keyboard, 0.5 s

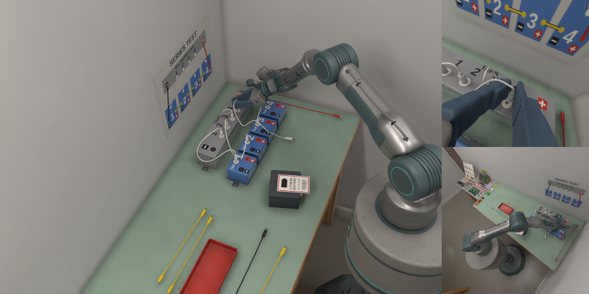R -31 1323 1415, -80 57 20, 24 0 97, 10. Camera 1447, -5 75 66, 100 7 0

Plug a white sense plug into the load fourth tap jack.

> f5 x10
